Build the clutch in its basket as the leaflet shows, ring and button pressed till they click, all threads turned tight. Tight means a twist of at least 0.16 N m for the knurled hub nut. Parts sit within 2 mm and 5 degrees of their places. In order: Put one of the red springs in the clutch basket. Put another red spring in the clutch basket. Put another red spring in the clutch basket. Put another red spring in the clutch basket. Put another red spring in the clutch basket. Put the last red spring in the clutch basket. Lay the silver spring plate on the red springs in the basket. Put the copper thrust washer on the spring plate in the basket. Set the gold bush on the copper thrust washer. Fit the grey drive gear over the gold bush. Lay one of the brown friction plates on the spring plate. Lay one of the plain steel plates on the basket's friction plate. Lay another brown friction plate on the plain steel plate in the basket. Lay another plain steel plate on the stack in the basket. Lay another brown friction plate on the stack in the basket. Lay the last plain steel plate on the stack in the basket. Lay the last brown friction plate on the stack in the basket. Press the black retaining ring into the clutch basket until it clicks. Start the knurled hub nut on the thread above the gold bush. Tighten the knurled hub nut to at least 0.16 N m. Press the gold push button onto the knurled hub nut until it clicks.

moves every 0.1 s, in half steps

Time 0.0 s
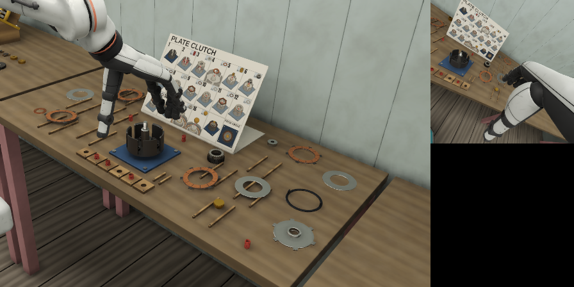C531 R466623476500600500570500571136t521485675i530648677m506649678r482650673l460647646e347553473

hold
Ri499500500m500498500
Ri497500500m500473498r500485502l500497502
Ri494500500m501437479r501441491l502469509
Ri493500499m502423446r502416458l509424494
Rm503445439r503430424l510414454
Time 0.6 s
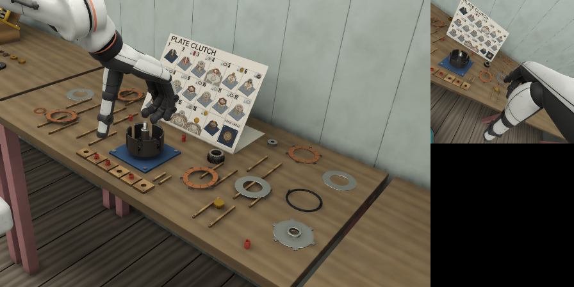C531 R466623476500600500570500571104t521484675i523646677m507573640r484573646l466588650e347553473

Rm502477457r501468434l506445436
Rm501495484r501494466l501486452
Rm500499491r501500492l500501478
Rm500500493r501500498l501500494
R500504500m500500495r501501498l501500497
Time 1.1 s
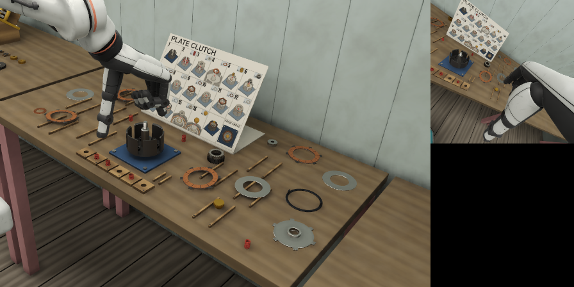C531 R466623476500600500570500571097t521484675i522643678m509562606r486556595l469554587e347553473

R500518500l501501498e500518500
R498534500l501501498e500536500
R498546500e500544500
R500548500l500500499e500542500
R500544500e500540500
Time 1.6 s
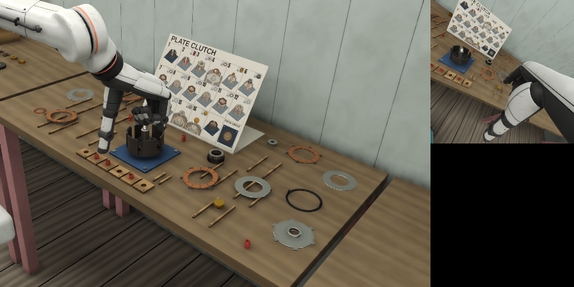C531 R466634476499600500570500571097t521484675i522643678m509562606r486557594l470555585e347562473

R500542500e500540500
R500538500e500540500
R498534500e498540500
R498522500e498538500
hold
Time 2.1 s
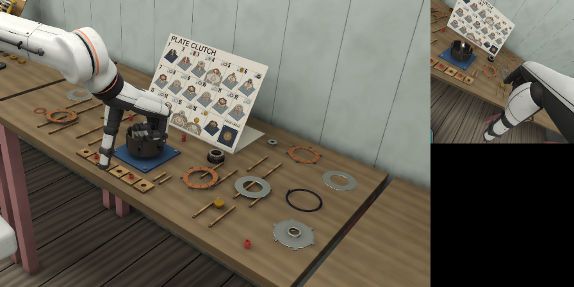C531 R466643476500600500570500571097t521484675i522643678m509562606r486557594l470555585e347573473

hold
hold
hold
hold
B502499500
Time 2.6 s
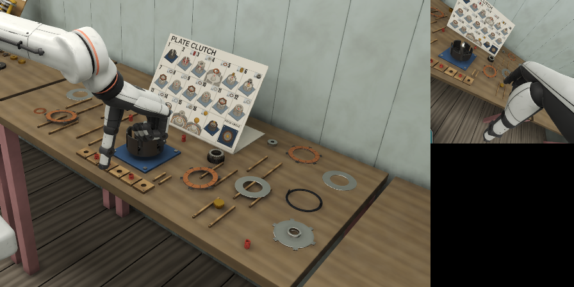C531 R466642476500600500570500571097t521484675i522643678m509562606r486557594l470555585e347573473

B509494500
B520486500
B532478500
B541472500
B546469500
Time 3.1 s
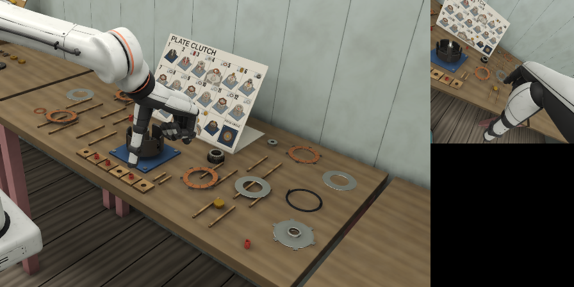C531 R484642480500600500570500571097t521484675i522643678m509562606r486557594l470555585e362573476

B547469500
B543471500
B535476500
B525483500
B513492500
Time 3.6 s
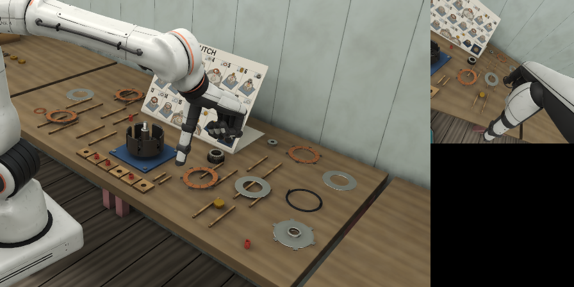C531 R507643485499600500570501571097t521484675i522643678m509562606r486557594l470555585e387573481

hold
hold
hold
hold
hold
R500500500
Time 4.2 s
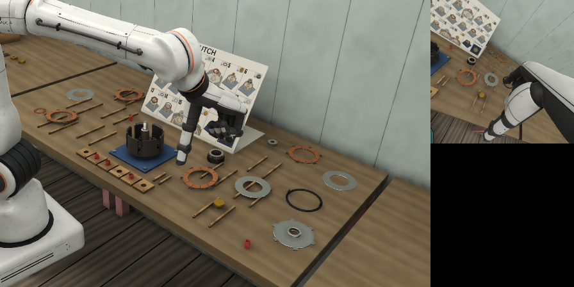C531 R507643485500600500570500571097t521484675i522643678m509562606r486557594l470555585e388573481

hold
hold
R494508513498514500500t500501500i500501500
R485518526494528501500t500506501i500495500
R480524535492538499500t500511501i500490500
R481530537490542499500t500515501i500488500
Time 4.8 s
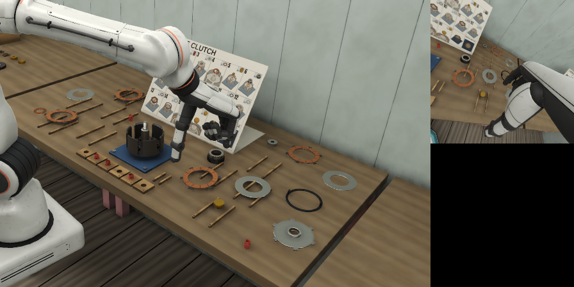C531 R504647490498600496584504554084t522493676i522635678m509562606r486557594l470555585e380574482

R481532537492542499500t500513501i500489500
R481532537492540499500t500512500i500488500
R480530535494538499500t500512500i500489500
R478530535494538501500t500511500i500489500
R478528531496538501500t500511500i500489500
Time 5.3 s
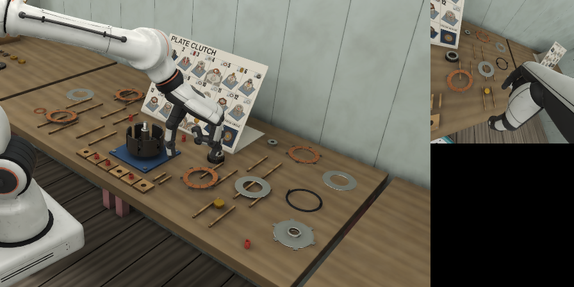C531 R498656499494599491598508518056t522512677i522617678m509562606r486557594l470555585e371575477

R474528532498540498500t500510500i500489500
R472528532498540498500t500509500i500488500
R468530532500542500500t500510500i500488500
R462532533502546498500t500510500i500488500
R456532534501550496500t499510500i499487500
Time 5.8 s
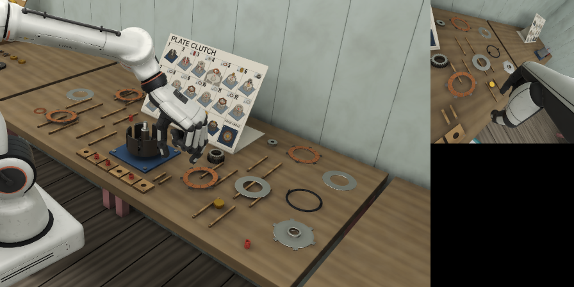C531 R489664508494600494597505477031t522528677i522598678m509562605r486557594l470555585e370576471

R448534535501554496500t500510500i500488500
R440538538503560496500t500511500i500494500
R437542540503566496500t500512500i500496500
R423548546501576496500t500504499i500494498m500500499
R412552550502584498500t501514496i502482495m500500496r499500497l501501497
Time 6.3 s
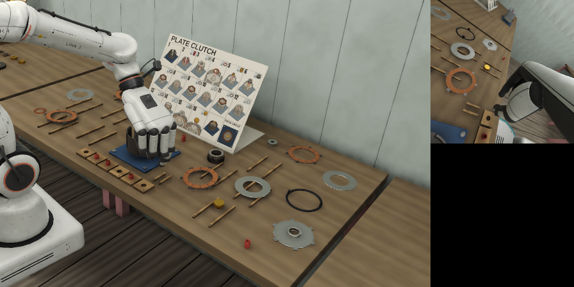C531 R472675519501600499564499423011t521542676i522586677m509562605r486557594l470555585e380574469

R410552550504584498500t500500499i500499500m500500501r499500500l501500500
R415552547502580498500t501510498i501495498m500500499r500500499l500500498
R434544535500562502500t499495502i498510502m500500502r500500502l500500501
R454534522501540504500t500498502l500500501
R477520511502520504500
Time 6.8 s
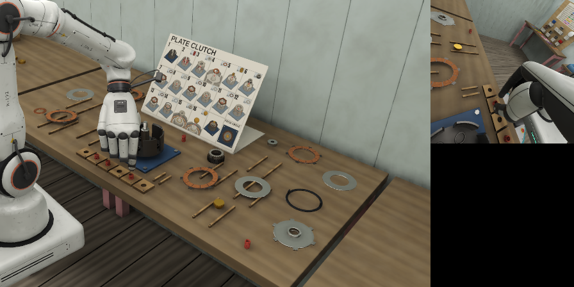C531 R456686528506600498514497401007t521545676i522585677m509562605r486557593l470555584e394573485

R492508503
Ri500502501
R500500498
hold
hold
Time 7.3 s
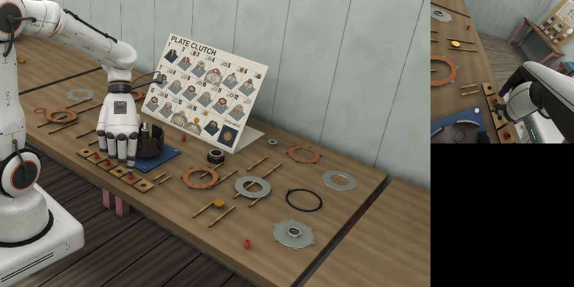C531 R455687529504600499511499401009t522544677i522588678m509562605r486557594l469555585e395573486

R503510492
R504520485
R503522490
R501518496
R500518500
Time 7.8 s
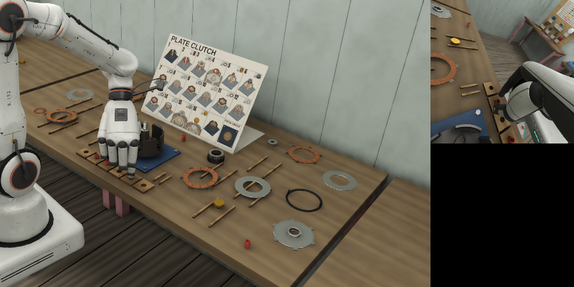C531 R455692527504600499512499401009t522544677i522588678m509562605r486557594l469555585e396573487

R500518500
R500512498
R500506498
hold
hold
R500500500t500503499i500497499
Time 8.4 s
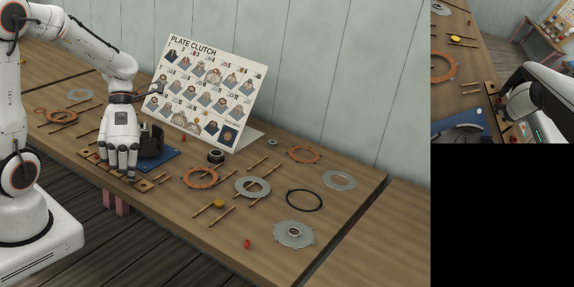C531 R455694527504600499511499401009t522545677i522588678m509562605r486557594l469555585e396573488

R500498500t500507498i500493498m500500498r500500498l501500498
R502500500t500510497i501490497m500499495r500500496l501501496
R502502500t500506499i501495499r500500496
Rt501506499i501495499m500500495r500500496l501501496
Rm500500495r500500496l501501496
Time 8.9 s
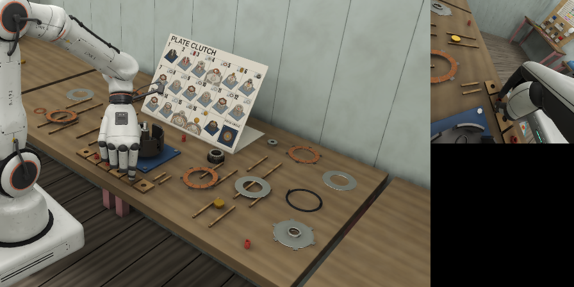C531 R455694527504600499511499401000t522551675i523582677m509562599r486557589l470556580e397574489

R500494498i501494498r500501496
R500486498t501506498m500500496r500501496l500501497
R500484500m500500496r500501496l500501497
R500484502m500500496r500501496l500501497
R507492507m500500496r500501496l500501497
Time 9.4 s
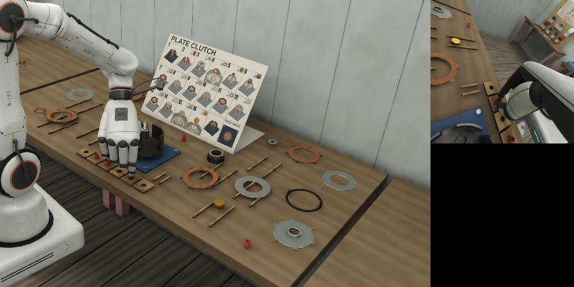C531 R455691528504600499512499401000t522551675i523582677m509562593r486558582l469558575e396573487

R514498514m500501496l500501497
R512504513r499502498
R505506505t500505499i500496499m500501499
R500504500t500502500i500499500m500500501r500500501l500500501
Rt500499500i500501500m500499502
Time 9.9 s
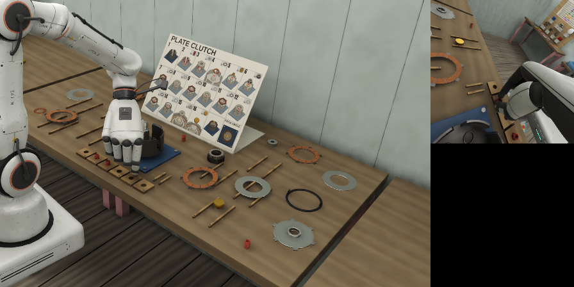C531 R457692530504600499512498401000t522551676i523583677m509563590r486559581l469559573e398574490

Rt500498500i500501500
Rt500498500i500501500
Rt501498500i500502500
hold
Rt500497500m500500503r500499502l501499502
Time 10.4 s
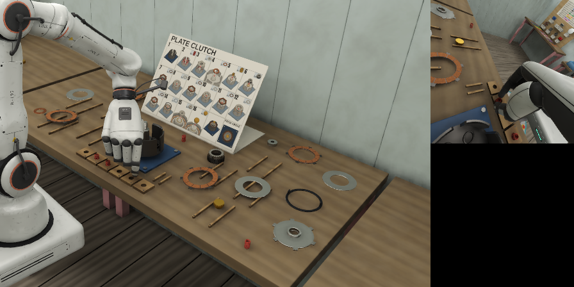C531 R457692530504600499512499401004t522548676i523585677m509562592r486559581l469559573e398574490

R500500498501500504500t499496501i499503501m500501505r500498506l501498505
R504500499498500518500i498503501m500500505r500499505l501497507
R510500501496500533500t500497501i499503501l500499505
R514502500495500541500m499500503r500500503l500500504
R512504498495500539500t500499500i500501500m499500503l501500502
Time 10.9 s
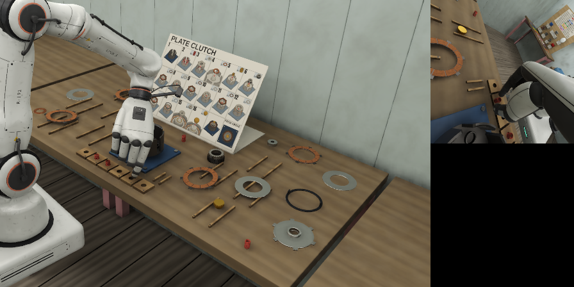C531 R458692530479598496512499401010t522544677i522589678m509562598r486557588l469557581e404575496

R506502499497502523500m500500503r500500503l501500502
Rm500500503r500500503l501500502
Rm500500503l500500502
Rm500500503r499500503l500499502
R500500498m500500503
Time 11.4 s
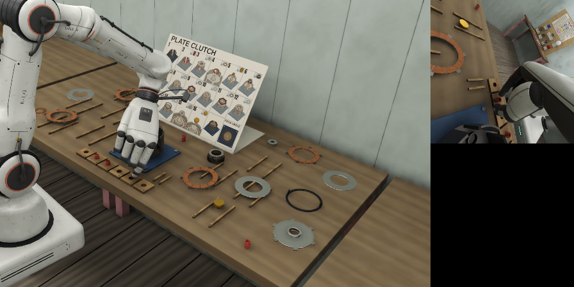C531 R458692530473596496511499401011t521543677i522590678m509561603r486557593l469556584e408577499

Rm500500503r500500502
hold
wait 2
R499498496t500502500i500498500
Rt500505499i500494499m500500498r500500498l501500498
Rt500505500i500495500m500501501r499500500l501500500
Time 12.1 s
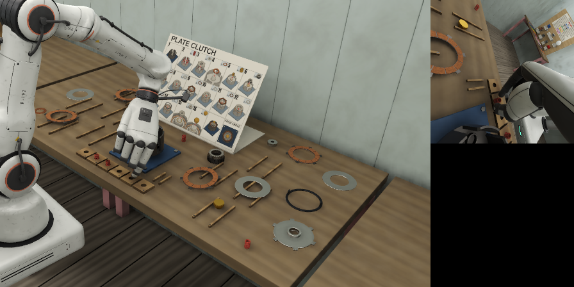C531 R458692530473596496511499401006t522546676i522586678m509561604r486557593l470555584e408577499

R502500498t500504500i500495500
Ri501496500r500500501l500500501
Rt500503500i501496500
Rt499504500
Rt500502499i500498499m500500499
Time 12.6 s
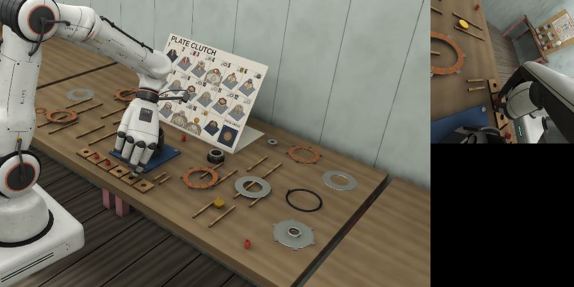C531 R458692530473596496511499401001t521550677i523582679m509562606r486557594l470555585e408577499

Rt501505498i501494498m500500496r500500497l500501497
Rt501508497i501490496m500499495r500500496l501501496
Ri501491497m500500495r500500496
Rt501508498m500500495r500500496l501501496
Rm500500496r500500496
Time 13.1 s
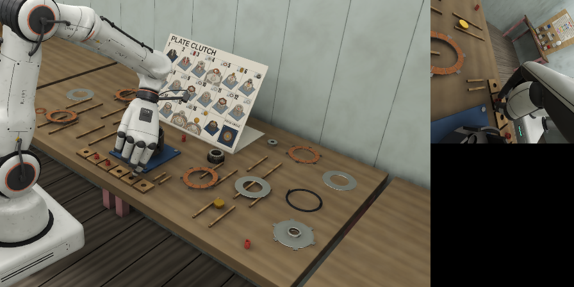C531 R458692530473596496511499401000t521550676i523580677m509562599r486557588l470557579e408577499

Rm500500496r500501496l501501497
Rt501509498m500500496r500501496l500501497
R500496500
R500492500m500500496r499501496l500501497
R500484498
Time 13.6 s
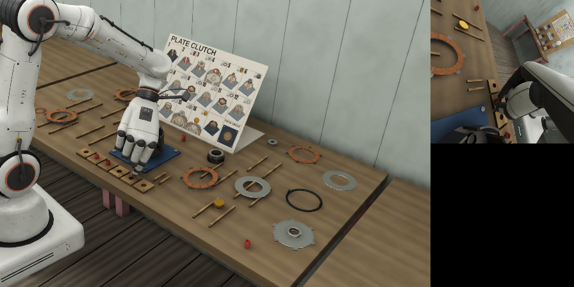C531 R458691530473596496511499401000t522550676i523580677m509563593r486558582l469558575e408577499

R498476498m500500496r499501497l500501497
R497462504500508502500
R492446515501524504500m500501497r500502498
R486434534503546508500
R481432557506566511500
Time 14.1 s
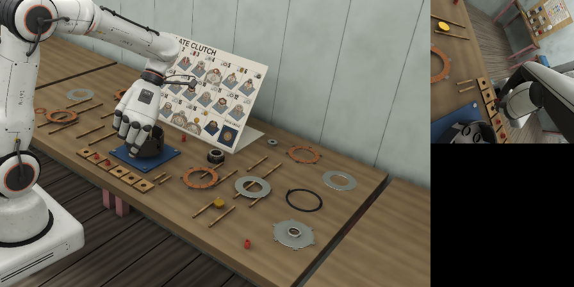C531 R456677536470595505485501401000t522551676i523580677m510564589r486560580l469559573e408576497

R481438575510576515500
R483450589514578514500
R486464595515578510500
R491474600517580508500
R503496586515576504500
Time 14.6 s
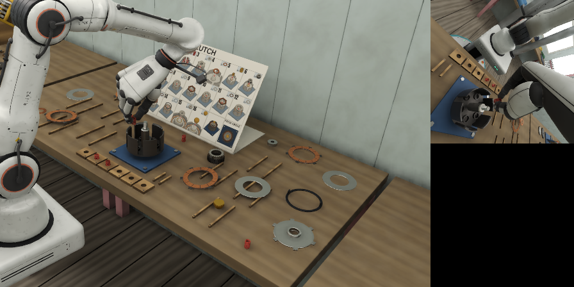C531 R453667563478591536423506437000t521551676i523580677m510564589r486560580l469559572e414578500

R520528564510570499500
R525548539506552497500
R514546514506528499500
R506532501
R502516498
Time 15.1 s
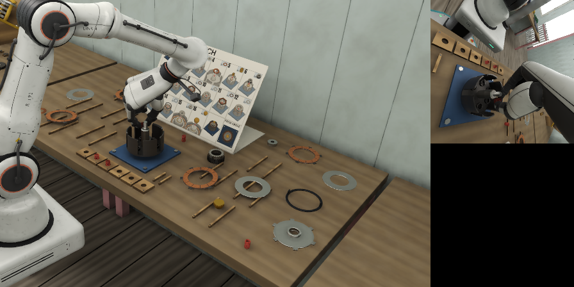C531 R457677570491590542407507464000t522551676i523580677m510564589r486560580l469559572e416579500

hold
R498500498
hold
hold
hold
R498516498
